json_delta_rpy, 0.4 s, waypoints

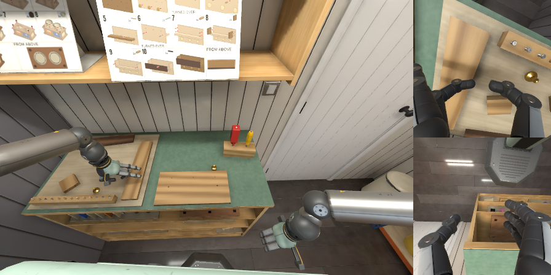R 256 -279 904, -1 0 -100, -18 98 0, 83, tips 0 -51 145, 23 50 147, 0 50 146, -23 50 147. L 477 461 940, 0 -1 -100, -36 93 -1, 22, tips 0 21 129, 23 -102 129, 0 -19 131, -23 -103 129. Base. Head 2 47. Camera 134 4 1641, 68 3 -73, 4 -100 0

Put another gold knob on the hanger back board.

{"right": {"position": {"x": 0.0, "y": 0.2, "z": 0.0}, "thumb": {"thumb_x": 0.0, "thumb_y": 0.4, "thumb_z": -0.4}, "index": {"index_x": 0.0, "index_y": 0.0, "index_z": -0.2}, "middle": {"middle_x": 0.0, "middle_y": -0.2, "middle_z": 0.3}, "ring": {"ring_x": 0.0, "ring_y": 0.0, "ring_z": -0.2}}, "left": {"position": {"x": -36.1, "y": 132.4, "z": -10.9}, "rotation": {"roll": 0.0, "pitch": 0.1, "yaw": -2.4}, "grip": 0.18, "thumb": {"thumb_x": 0.0, "thumb_y": -0.2, "thumb_z": 0.0}, "index": {"index_x": 0.0, "index_y": 0.6, "index_z": 0.3}, "middle": {"middle_x": 0.0, "middle_y": 0.3, "middle_z": 0.0}, "ring": {"ring_x": 0.0, "ring_y": 0.1, "ring_z": 0.9}}, "head": {"pan": -0.1, "tilt": 0.0}}
